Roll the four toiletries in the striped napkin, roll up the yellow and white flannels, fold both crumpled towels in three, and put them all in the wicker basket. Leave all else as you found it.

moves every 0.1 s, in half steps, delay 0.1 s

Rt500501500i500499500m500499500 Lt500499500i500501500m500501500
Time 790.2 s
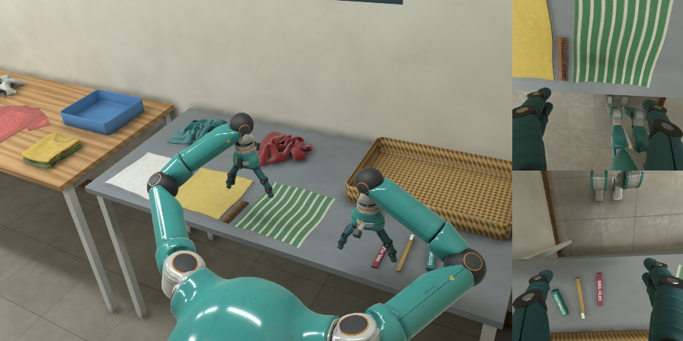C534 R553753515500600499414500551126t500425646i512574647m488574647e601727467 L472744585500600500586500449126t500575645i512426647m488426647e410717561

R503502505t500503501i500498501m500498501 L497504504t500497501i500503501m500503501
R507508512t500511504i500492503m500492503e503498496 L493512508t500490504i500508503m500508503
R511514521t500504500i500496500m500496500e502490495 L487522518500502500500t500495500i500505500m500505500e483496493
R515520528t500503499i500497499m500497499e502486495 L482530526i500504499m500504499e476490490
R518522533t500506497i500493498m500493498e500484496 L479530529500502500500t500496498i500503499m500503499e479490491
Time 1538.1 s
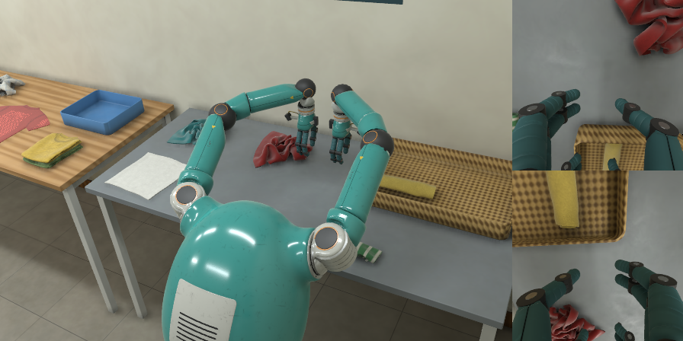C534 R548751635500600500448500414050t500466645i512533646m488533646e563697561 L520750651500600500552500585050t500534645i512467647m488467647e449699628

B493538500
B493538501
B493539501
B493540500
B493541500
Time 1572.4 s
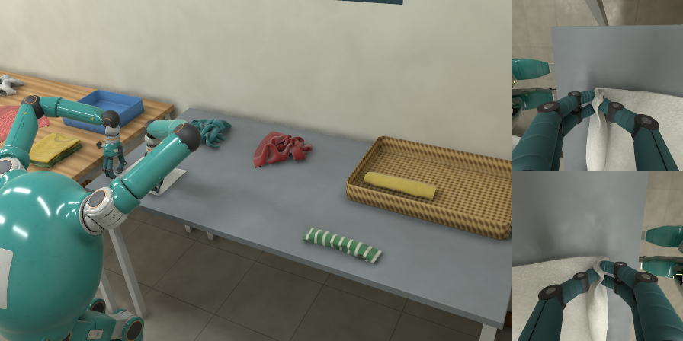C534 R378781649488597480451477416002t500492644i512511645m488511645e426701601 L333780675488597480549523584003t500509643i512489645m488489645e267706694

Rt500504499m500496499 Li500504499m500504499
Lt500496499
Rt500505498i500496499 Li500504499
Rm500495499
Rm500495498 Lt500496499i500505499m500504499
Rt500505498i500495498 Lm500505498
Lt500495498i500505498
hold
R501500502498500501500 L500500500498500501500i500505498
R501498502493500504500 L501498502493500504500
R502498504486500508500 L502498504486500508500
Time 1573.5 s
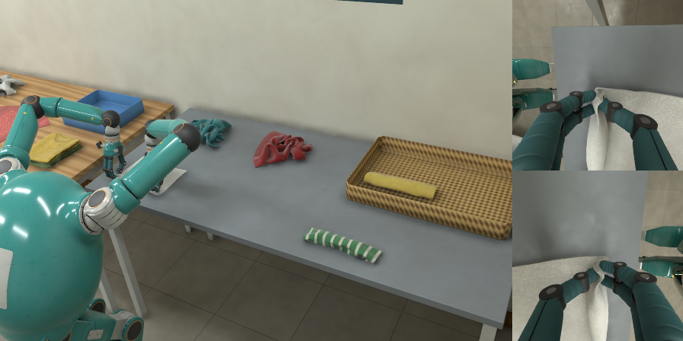C534 R378780649487597478451475416001t500492644i512511646m488510646e426701602 L333780675487597478549525584002t500509644i512490646m488490646e267706694

R503496505477500512500 L503496505479500511500
R504494507472500515500e488522529 L504494507473500517500
R504494507469500519500e486526533 L504494507469500519500
R505496509469500519500e483530536 L504496507468500517500
R505498509469500519500 L504498507468500517500
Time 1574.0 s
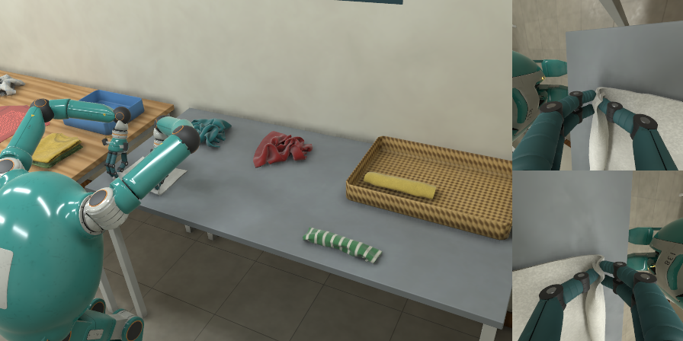C534 R379779650474585455457448426001t500493644i512511646m488510646e423708610 L333778676474586455543552574001t500508643i512490646m488490646e275712695

R505500509469500519500 L505500509468500517500
R507504510468500517500 L505504509469500519500
R508504511470498516500 L507504510471500518500
R506504511477498512500 L506504511478500514500t500496499
R506504511484500509500 L506504511484500509500
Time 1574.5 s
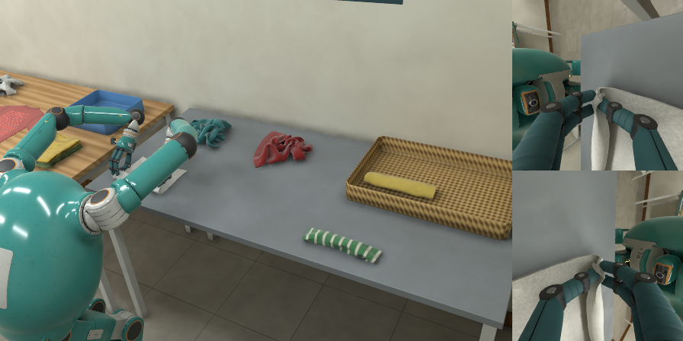C534 R380779653462566435467424443001t500493643i512511646m488511646e417720620 L335778678462566435533575557001t500508643i512490646m488490646e287722694

R506504511491500505500 L505506509491500505500
R506506511495500503500 L506508511
R506508511500500500500 L506506511m500506498
R506508511504500498500e493498504 L506506511502500499500
R505506509505500497500e495492503 L504506507504500498500
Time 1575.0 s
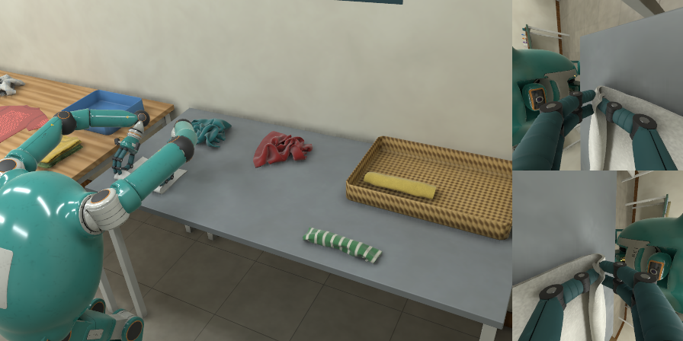C534 R382781655461562432469422446001t500493643i512511646m488511646e414724623 L336780681461562432532578554001t500508643i512489646m488489646e291726693

R503504505 L503504505504500498500
L502502504
L501500502502500499500
hold
L500500500
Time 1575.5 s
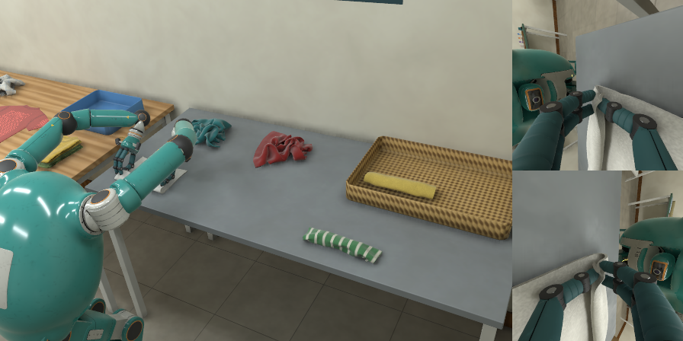C534 R382781656461564433468423445001t500493643i512511646m488511646e414723623 L336780682462564434532577555001t500508643i512489646m488490646e291726694

R502500499502500499500
R504502503509500495500 L502500504507500496500
R503502505514502492500 L503502505513500495500e493476499
R501500502511502494500 L502500504511500494500
hold
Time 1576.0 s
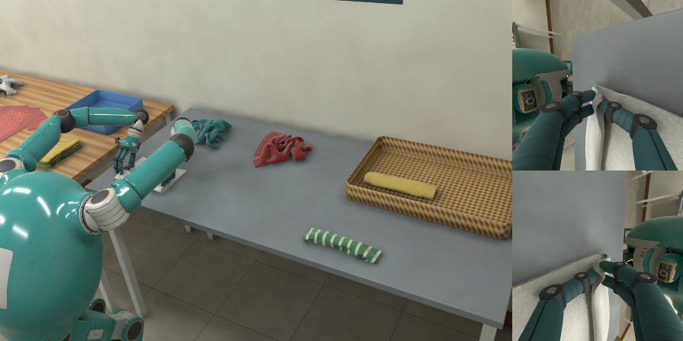C534 R383782657464570438465429440001t500493643i512511646m488511646e416720621 L337781682464570438535572560001t500508643i512489646m488490646e290722694

L500500500500500500500
hold
L502500499
R500498500504500498500 L502500499504500498500
R501498502508500493500 L501500502509500495500
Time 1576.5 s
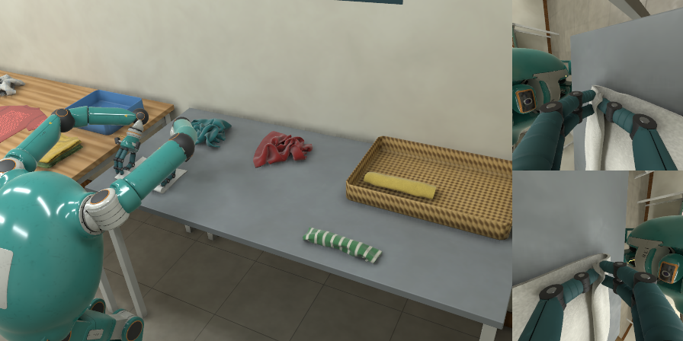C534 R383782657464571439464429439001t500493643i512511646m488511646e416720621 L337781682464570439535571561001t500508643i512489646m488490646e290722694

R499498503515500490500t500503499i500496499 L501498502516500491500t500497499i500505498m500505498
R499498503523500488500t500499501i500498500m500498500 L501496502523500488500t500501500i500502499m500502499
R501496502526500486500t500494502i500501501m500501501 L501496502525500484500t500505502i500499500m500498500
R501496502525500484500e516462471 L502496504527500483500
R500496504525500484500t500492501i500504500m500504500 L502496504528500485500t500507502i500496501m500496501
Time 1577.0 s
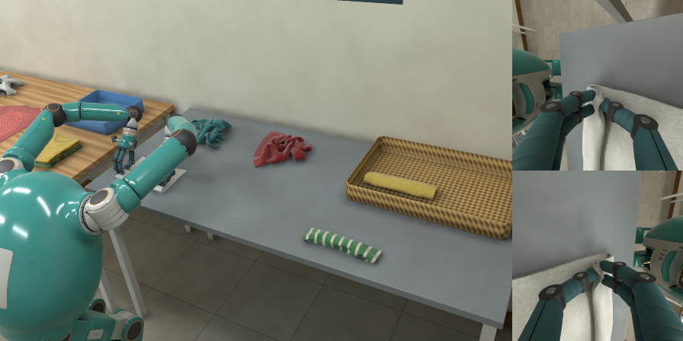C534 R383781658474585454457447427006t500489645i512511647m488512647e420712615 L338781683473585454543553573006t500512645i512489646m488488646e282715694

R500496504526500486500t500497501i500501500m500501500 L502496504526500486500t500504501i500498500m500498500
R502498504523500488500t500496500i500504500m500504500e511470474 L502498504522500486500t500504500i500496500m500496500
R502498504519500490500t500499500i500501500m500501500 L502498504518500488500t500500499i500499500m500499500
R502498504515500490500t500496500i500504500m500504500 L503498505516500491500t500503500i500496500m500496500
R503500505513500491500t500499500i500501500m500501500 L505500504514500492500t500501500i500499500m500499500
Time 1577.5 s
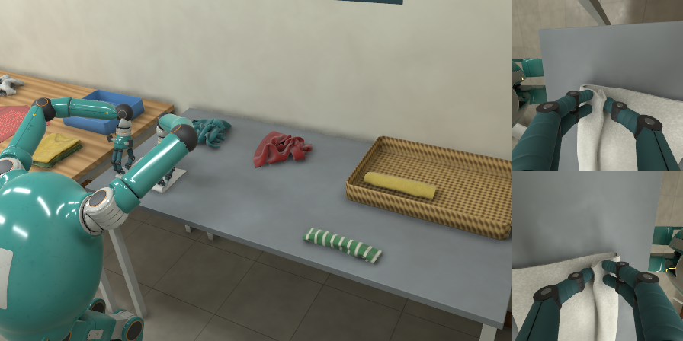C534 R384781659484595472452468418014t500484646i512515647m488515647e422705609 L339780685484595473548532582014t500516645i512485647m488485646e275709694

R503500505514500492500t500496500i500505500m500505500 L503500505514500492500t500504500i500495500m500496500
R502500504514500492500t500500499i500501500m500501500 L503498505514500492500t500501500i500499500m500499500
R502498504514500492500t500496500i500504500m500504500 L502498504512500493500t500504500i500496500m500496500
R502500504511500494500 L501500502511500494500
R501500502505500497500 L501500502
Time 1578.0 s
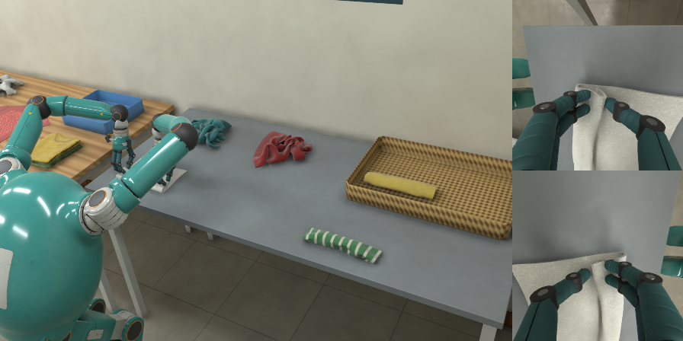C534 R385781661491598484451482415022t500480645i512519647m488519647e424702606 L339780686490598484549519585023t500520645i512481647m488481646e272706694

Rt500499500
hold
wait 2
R502496499t500499500i500501500m500501500 L500498500502500499500t500501500i500499500m500499500
R503492501t500497500i500503500m500503500 L501494502t500503500i500497500m500497500
R501488502e496488497 L501488502499500498500
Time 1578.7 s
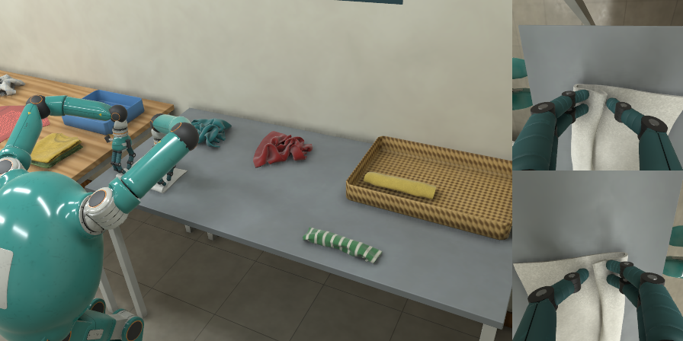C534 R385780661491598484451482415025t500478645i512520647m488521647e424702605 L340780686491599485549517585026t500522645i512479647m488479647e272706693

R496486502502500499500t500496500i500504500m500504500 L503484501499500498500t500504500i500496500m500496500
R492490502t500496500i500504500m500504500 L505490497t500504500i500496500m500496500
R490494503i500504500 L507496496i500496500m500496500
R488498504t500495500i500506500m500506500 L509498495t500505500i500494500m500495500
R488500507i500504500m500504500 L511500494i500496500
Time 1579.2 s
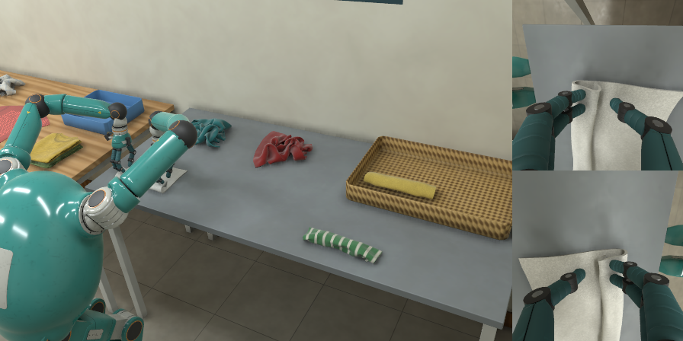C534 R384778662492599485451483415036t500473646i512526647m488526647e422700606 L341777686492599485550517585036t500527646i512474647m488474647e272705693

R487500505t500493500i500507500m500507500 L511500492502500499500t500506500i500494500m500494500
R487500505t500497500i500503500m500503500 L510500493t500503500i500497500m500496500
R487500505t500493500i500507500m500507500 L510500493t500507500i500493500m500493500
R487502505t500497500i500503500m500503500 L511502494t500503500i500496500m500496500
R487502505t500492500i500508500m500508500 L511502494t500508500i500492500m500492500
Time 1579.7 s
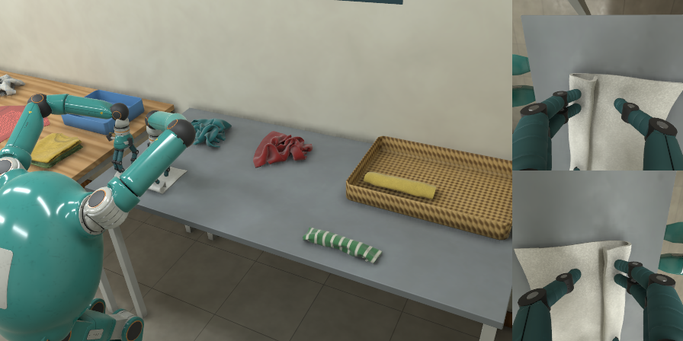C534 R380778663492599485451483415051t500465646i512533647m488533647e421700608 L344777684492599486550516585051t500535646i512467647m488467647e275705693

R487500505t500497500i500503500m500503500 L511502494t500503500i500497500m500497500
R488502504502500499500t500492500i500508500m500508500 L509502495t500508500i500493500m500493500
R491506505t500497500i500504500m500504500 L507506496t500504500i500496500m500497500
R495512503500500500500t500495500i500506500m500506500 L505512497t500505500i500494500m500495500
R497516504t500497500 L504516500t500503500m500496500
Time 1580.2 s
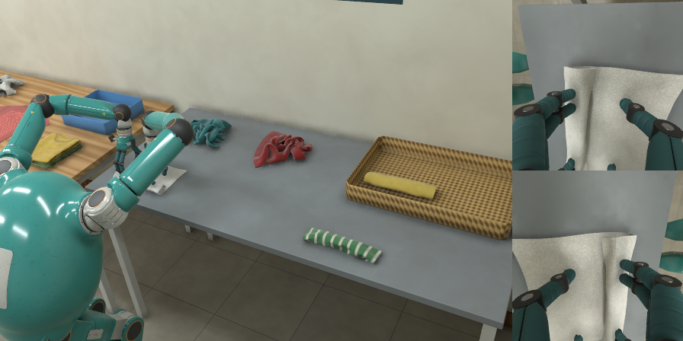C534 R377779664492599486450484415067t500458646i512541647m488541647e419701610 L346779683492599486550516585067t500543646i512459647m488459647e277706693

R499514503t500497500 L503514501
R501510502e496498502 L501510502
R502506499 Lt500501500
hold
hold
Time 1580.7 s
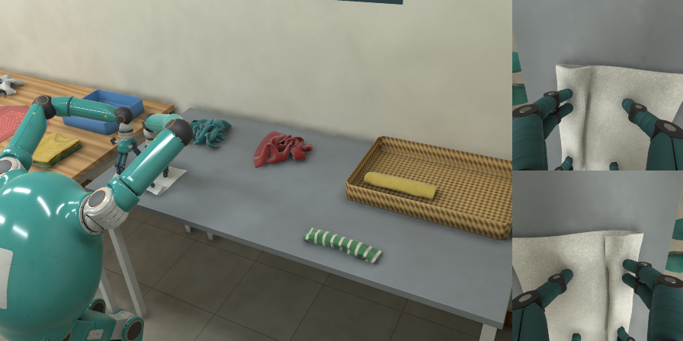C534 R377781665492599486450484415072t500455646i512544647m488544647e419701611 L346781683492599486550516585071t500544646i512456647m488456647e278707693

hold
R501500502t500501500i500499500m500499500 Li500501500m500501500
Rt500503500i500497500m500497500 Lt500498500i500503500m500503500
R502502504t500504500m500498500 L501502502t500496500
R502502504498500501500t500507500i500495500m500495500 L502502504498500501500t500493500i500505500m500505500
R502502504t500510499i500492499m500493499 L502502504t500490499i500507499m500507499
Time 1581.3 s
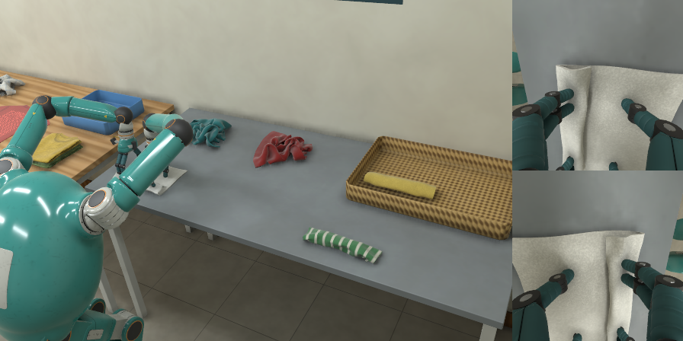C534 R377782665492599485450483415066t500459646i512541647m488541647e419702611 L347781683492599486550516585065t500541646i512459647m488459647e278707693

R503502505t500510499i500492499m500492499 L502502504t500490499i500508499m500508499
R501502506498500501500t500509499i500492499m500492499 L502502504498500501500t500491499i500508499m500508499
R500502504t500507499i500493499m500493499 L503502505496500502500t500492499i500507500m500507500
R502500504496500502500t500504500i500495500m500495500 L503500505496500502500t500495500
R503500505496500502500 L503500505496500502500
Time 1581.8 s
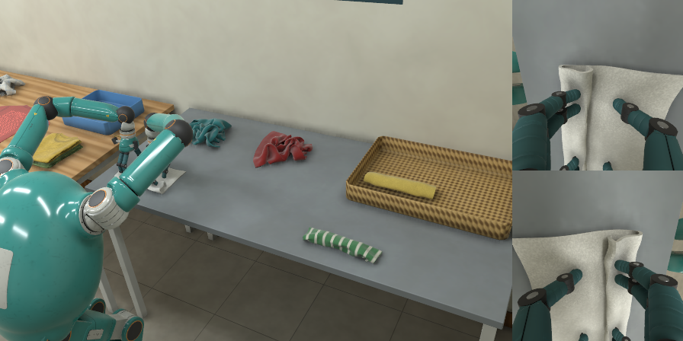C534 R378782666491598483451481415042t500471644i512530646m488530646e418703612 L347781685491598483549519585042t500528644i512470646m488470646e279708693

R503500505496500502500t500499501i500500501m500499501 L502500504496500502500t500501500i500501500m500501500
R503500505496500502500t500497501m500501501 L502500504496500502500t500503500i500499500m500499500
R503500505496500505500t500496501i500502501 L503500505496500502500t500504501m500498501
R503500505t500500501i500500501m500499500 L503500505495500503500t500501501i500500501m500499500
R505502504496500502500t500499500i500499500 L503502505t500497500i500503500m500503500
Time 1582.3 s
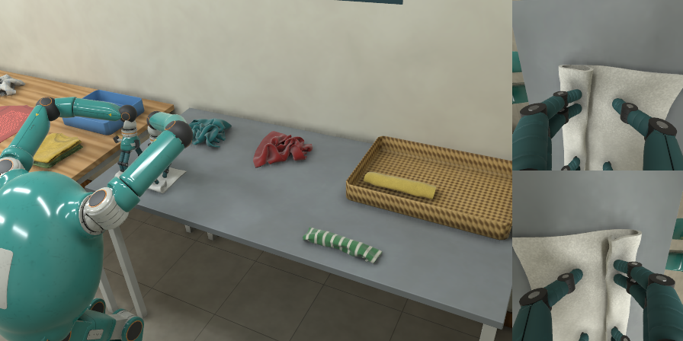C534 R378782668488597480451477416044t500470645i512531647m488531647e418705614 L348781685489597480549523584044t500530645i512469646m488469646e281709693

R502502504496500502500t500502500i500496500m500497500 L503502505496500502500t500494499i500506499m500506499
R503502505495500503500t500503499i500497499m500497499 L503502505496500502500t500492499i500507499m500507499
R503502505t500506499i500495499m500495499 L503502505495500503500t500493499i500506499m500507499
R503502505496500502500t500509498i500493498m500493498 L502502504t500494499i500505499m500506499
R503500505496500502500i500494499m500494499 L502500504497500504500t500495499i500505499m500505499
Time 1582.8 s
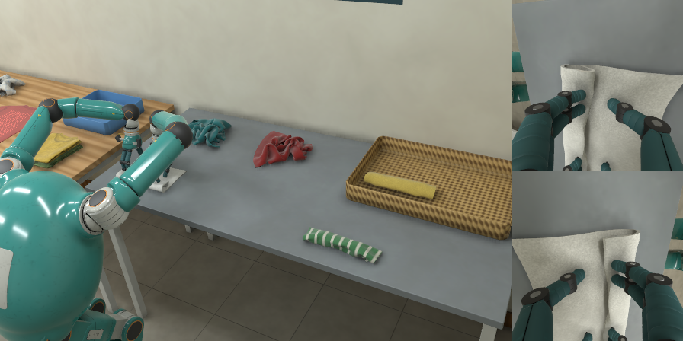C534 R379782669486596477452473417032t500476644i512526646m488526646e417706615 L348781687487596476549527583027t500521644i512477645m488477645e283711693

R503500505496500502500t500506499i500495499m500494499 L503500505497500504500t500495499i500505499m500504499
R502500504496500502500t500504500i500496500m500495500 L503500505496500502500i500504500m500504500
R502500504495500503500t500504500i500496500m500496500 L502500504496500502500t500497500i500504500m500504500
R503500505t500504500i500496500m500496500 L503500505496500502500t500497500i500503500
R502502504496500502500i500496500m500496500 L505500504496500502500t500497500i500503500m500503500
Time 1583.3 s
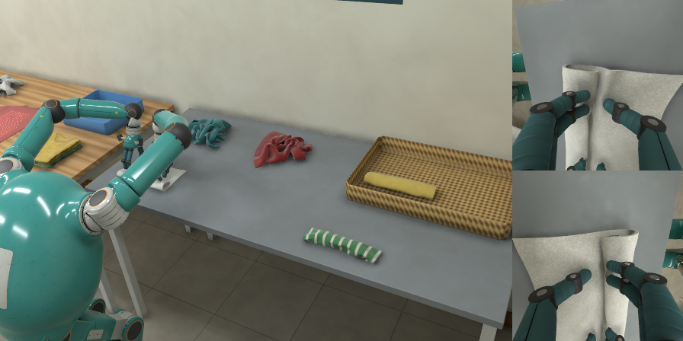C534 R380782670484595473452469418018t500484643i512519645m488519645e416708617 L349781688484595473548531582016t500515643i512483645m488482645e285712693

R502500504t500503500i500496500m500496500
R501500502t500494503i500503502m500503502 Lt500500501
Rt500493502 Lt500502502i500499501m500500501
Lt500503502m500499501
Rm500502500
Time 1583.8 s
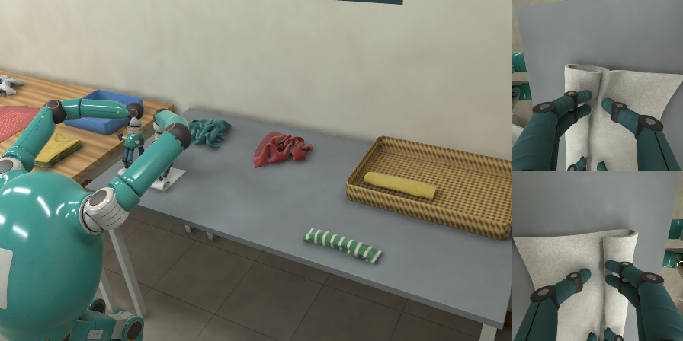C534 R380782670484595472452468418023t500480645i512520647m488520647e416709617 L349781688484595473548532582016t500516645i512483646m488483646e286712693

Rt500497501
R500500500t500496501i500502500m500501500
R500498500502500499500 L500496500502500499500t500502500m500499500
R500494500505500497500t500494501i500504500m500503500 L500492500505500497500t500504501i500497501m500498501
R499488498511500494500t500494501i500502500 L499488498511500494500t500507501i500494501m500495501
R499484494514500492500t500494500i500502500m500504500 L496486497514500492500t500505501i500496501m500496501
R502486487514500492500t500498500i500502500m500503500 L490486499514500492500t500507500i500494500m500494500
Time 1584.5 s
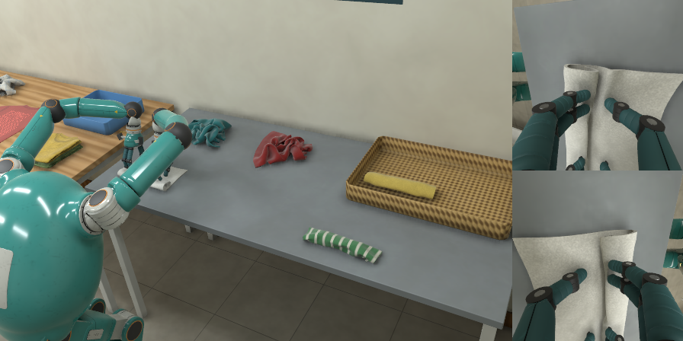C534 R380780670487597478452474417032t500474646i512524647m488523647e417705615 L349779688487597478549526584024t500521646i512480647m488480647e283709693

R507490480511500492500t500499500i500503500m500504500 L484490500512500493500t500503500i500497500m500497500
R509494475511500492500t500499500i500503500 L478494498511500494500t500506500i500494500m500495500
R510496472511500494500t500498500i500503500m500503500 L476496497510500493500t500503500i500497500m500497500
R512498471511500494500t500497500i500503500m500503500 L475496500510500493500t500505500i500495500m500495500
R512498471511500494500m500503500e516480466 L477498499511500494500t500502500i500498500m500497500
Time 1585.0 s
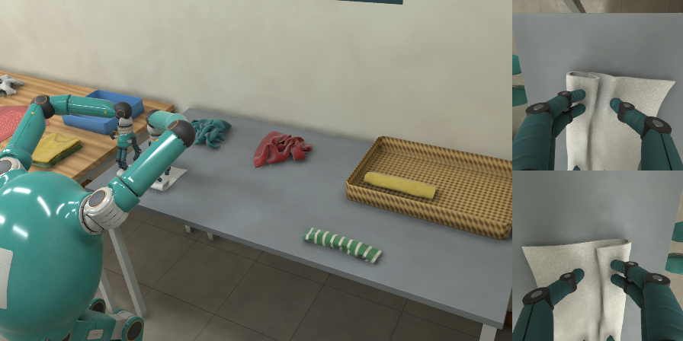C534 R382778664493599489450487414039t500471646i512527647m488527647e423701606 L344777688494599489550513586037t500528646i512474647m488474647e273705693

R508498477509500495500t500498500i500503500m500503500 L480498497509500495500t500504500i500496500m500496500
R507498483 L486498499505500497500
R504500491502500499500 L491500500
hold
L500500500
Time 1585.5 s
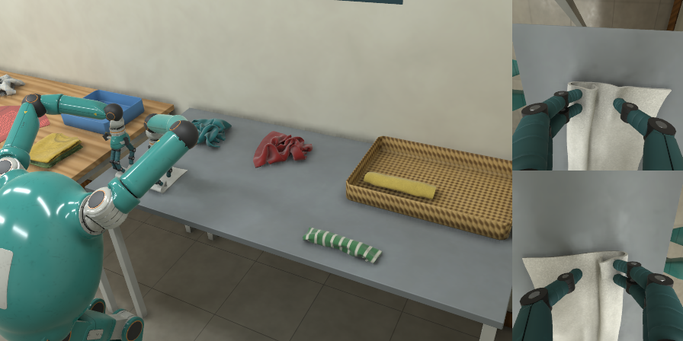C534 R384778660496600495450494414044t500469646i512530647m488530647e425698601 L340777688497600494550507586045t500532646i512470647m488470647e269704693

hold
hold
R497500495502500499500t500498500i500502500m500502500 L497500495502500499500t500501500i500498500m500498500
R494500489504500498500t500496500i500503500m500503500 L494498489504500498500t500504500i500496500m500496500
R489498483504500495500t500495500i500505500m500505500 L490498482505500497500i500495500m500495500
R484498479504500495500t500497500i500503500m500503500 L488498477507500496500i500497500m500497500
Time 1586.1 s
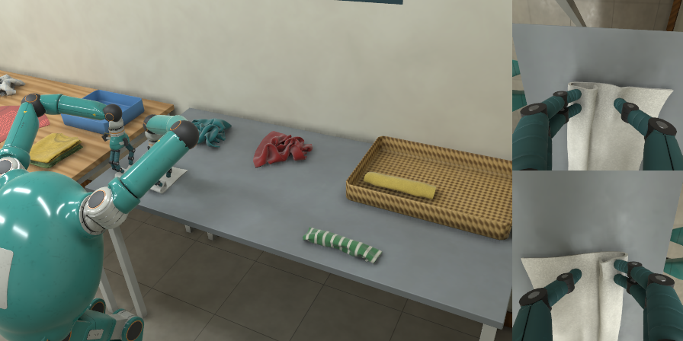C534 R383778658497600496450495414048t500467646i512532647m488532647e425697600 L340777686497600496550505586049t500534646i512467647m488468647e267703693

R483500477505500497500t500495500i500505500m500505500 L487502475507500496500t500505500i500495500m500495500
R487504480507500496500m500504500 L490504478507500496500
R492512486505500497500 L493512483505500497500
R495520491504500498500t500499500m500501500e497496499 L494518489504500498500t500501500i500499500m500499500e497496499
R497522495504502498500e496496502 L495522496504500498500
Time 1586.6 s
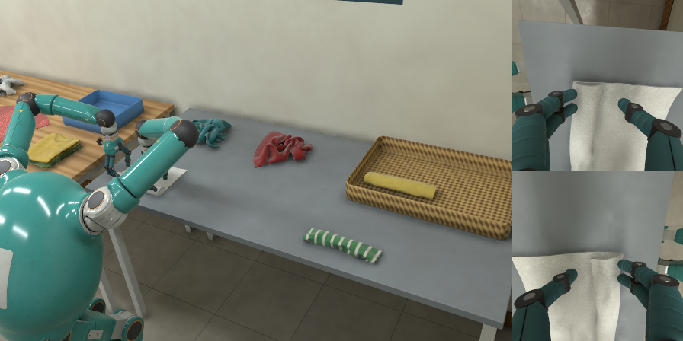C534 R380779654501600501450501414059t500461646i512537647m488537647e425696598 L337778681501600502550498586060t500539646i512462647m488462647e265702692

R496518497505500497500i500500499e499500503 L499518498505500497500t500499500i500501500m500501500
R499514498504500498500 L499514498
R499510498502500499500 L499510498502500499500
R499506498 L500506500
R500504500i500500501
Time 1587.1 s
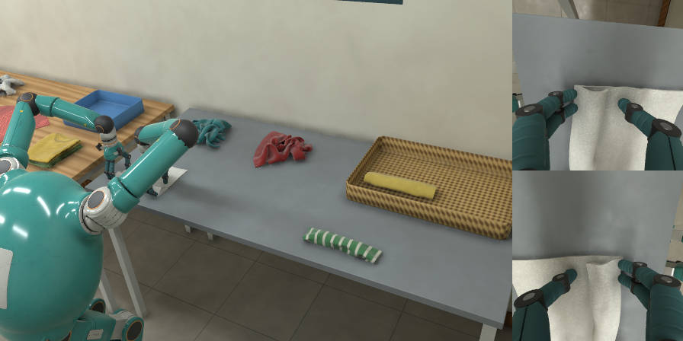C534 R379783653503600504450505414058t500461646i512536646m488537647e425696599 L337782680502600505550495586058t500538646i512463647m488464647e265702692

Ri500501501 Lm500499500
hold
Rt500501500i500500501m500499500 Lt500499500i500501500m500501500
R500504500502500499500t500505499i500497500m500497499
Rt500507499i500495500m500495500 L500504500502500499500t500497500i500503500m500503500
R503504501502500499500t500501499i500499500m500499500 Lt500496499
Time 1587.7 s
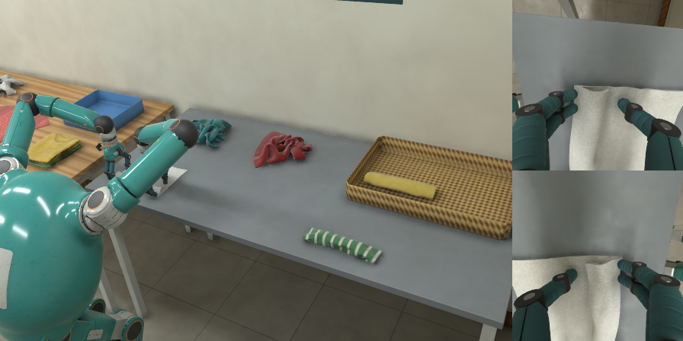C534 R379783653503600504450505414055t500464645i512535646m488536646e425696599 L336782680502600505550495586057t500538646i512464647m488464646e265702692

Rt500504499i500496500m500496500 Lt500497500i500503500
R501504502502500499500t500500501i500500501m500499500 L501504502502500499500t500498500i500502500
R501504502504500498500t500504500i500497501m500497500 Lt500495499i500505499m500505500
Rt500507499i500495500m500495499 L501504502504500498500t500496500i500505500
Rt500504500i500496501m500495500 Lt500495500
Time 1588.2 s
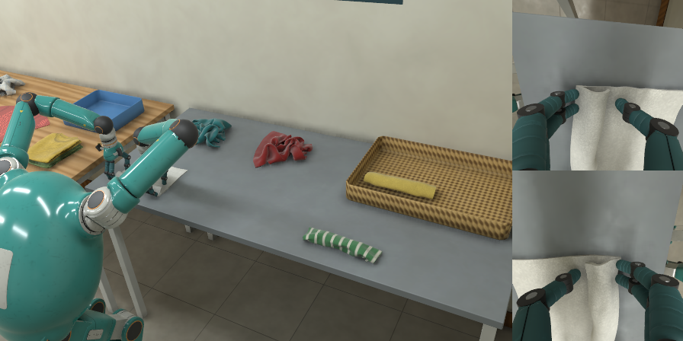C534 R379783653504600506450507414048t500468645i512534646m488533646e425695599 L336782680503600506550494586048t500532645i512467646m488467646e264702692

R503504501502500499500i500496501 Li500504501m500504501
R503504501504500498500t500502501i500496501m500496501 L499504503502500499500t500496501i500504501m500504501
Rm500496501 Lt500497500i500505500
Rt500504500i500496500m500495500 L499506503504500498500t500496500i500505500m500504500
R501506502502500499500i500496500 Li500505500m500505500
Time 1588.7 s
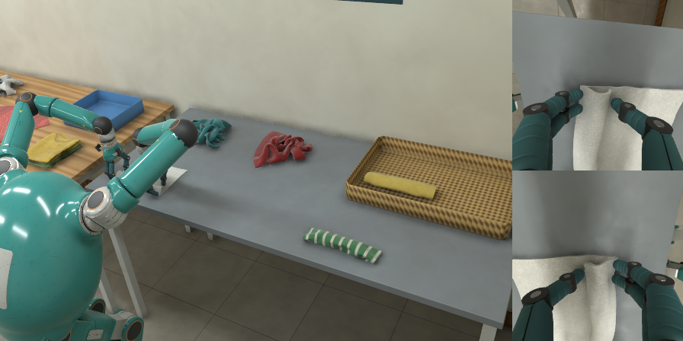C534 R379783653504600507450508414038t500473645i512529646m488527647e425695598 L336782680504600507550492586038t500527646i512473647m488472646e264702692

R501506502504500498500t500504500i500496500m500495499 Lt500496500i500505500
Ri500496501m500496500 Li500504500m500504501
Rt500504500m500495500 L501504502502500499500t500495500i500505500m500504501
R504504503502500499500i500497501 Lm500504501
R503504501504500498500t500504500i500497501m500495500 L500504504504500498500t500496500i500505500m500504500
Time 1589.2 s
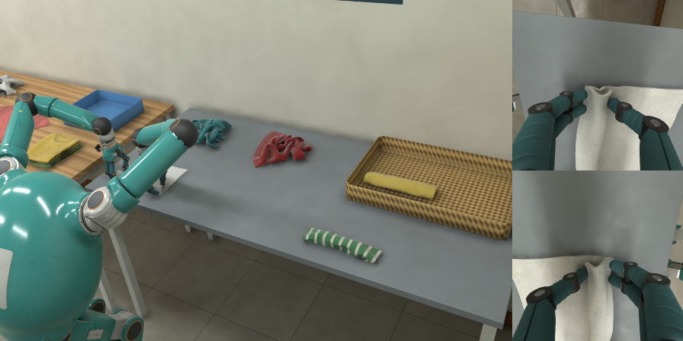C534 R379783653505600508450509414027t500478645i512524646m488521647e425695598 L336782680505600508550491586026t500522646i512479646m488478646e264702692

Ri500496501 Lt500497500m500504500
Rt500504500m500495500 L499504503t500497499i500502500m500501500
R503504501502500499500i500496501 L500504500502500499500t500494498i500504499m500504499
Rt500504500i500496501m500495500 Lt500491497i500506498m500506499
R503504501504500498500i500496501 L501504502502498499500m500505499
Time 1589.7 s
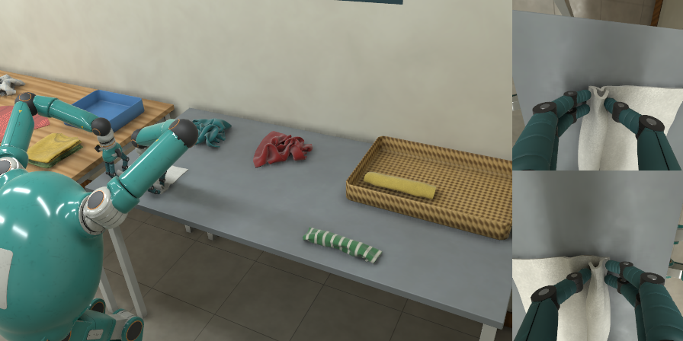C534 R379783653506599510450511414017t500483645i512518646m488516647e425695598 L336782680506599510550489586015t500516644i512484646m488483645e263702692

Rt500504500i500496500m500495500 L499502503504498500500i500504499m500504499
Rt500504500i500496500 Lt500496499i500504500m500503500
R500504500502500499500t500504500i500496501m500496500
Lt500496499i500504499
Rt500503499i500499500m500497499 L500502500502500499500t500495499i500504499m500503500
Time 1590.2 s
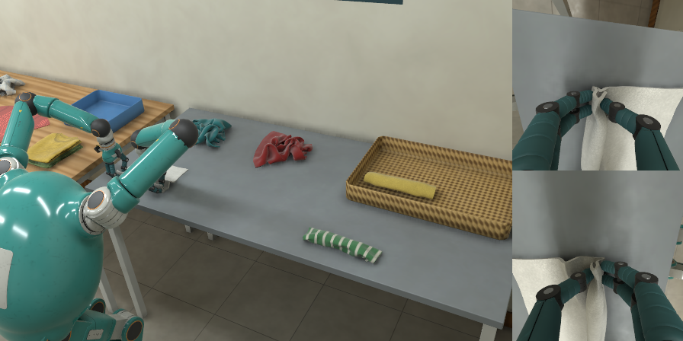C534 R379783653507599512450514415006t500488645i512511646m488511647e425695598 L336782680506599512550487586007t500512644i512487646m488487645e264701692

Rt500507498i500497499m500494498 Lm500503499
Rt500509496i500495498m500492497 Li500504499
Lt500494498i500505499m500504499
Rt500507497
Ri500496499m500494498
Rt500506498
Ri500497499m500495498 Li500505498
hold
Rt500505498
hold
Rt500504498i500498499m500496498
Rt500503499i500499500m500497499
R503500501t500498500i500502501m500502500 L501500502498500501500
Rt500495500i500504501m500505500 Lt500497499i500503499m500502500
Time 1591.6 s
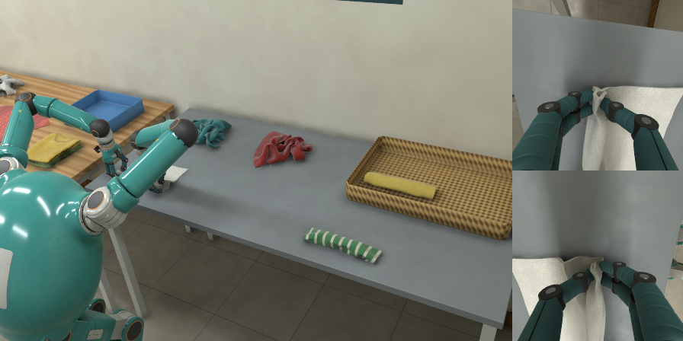C534 R379783653507599512450514414003t500490645i512510646m488509647e425695597 L336782680507599512550486586006t500511644i512488646m488488645e263701692

R501500502498500501500t500495500i500504501m500505500 L500500500498500501500t500503500i500498500m500498501
R500500500t500491500i500509501m500509500 L500498500t500508501i500494501m500495501
R500498500496500502500t500496500i500507500m500505500 L500498500498500501500
Rt500493500i500508500m500507500 L500498500496502502500t500511501i500492501m500490501
R500498500498500501500t500497500i500504500m500504500 L500498500t500505500i500496500
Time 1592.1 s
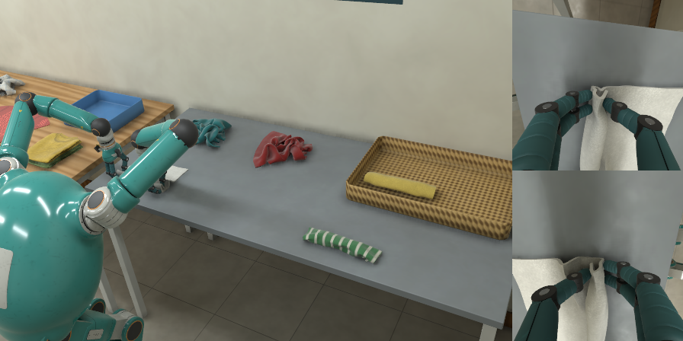C534 R380783653506599510450512414019t500481645i512518647m488517647e425695598 L336782680506599510550488586017t500518645i512483647m488484646e263701692

R500496500498500501500t500493500i500506500m500507500 L501498502498500501500t500507500i500492500m500487500
R500496500498500501500t500496500i500503500m500504500 L501496502498500501500t500503500i500496500m500491500
R500494500498500501500t500493500i500507500m500507500 L502494499496500502500t500506500i500493500m500488500
R500492500498500501500t500496500i500504500m500504500 L502492499m500497500
R501482502498500501500t500496500i500504500m500504500 L500482500498500501500t500504500i500496500
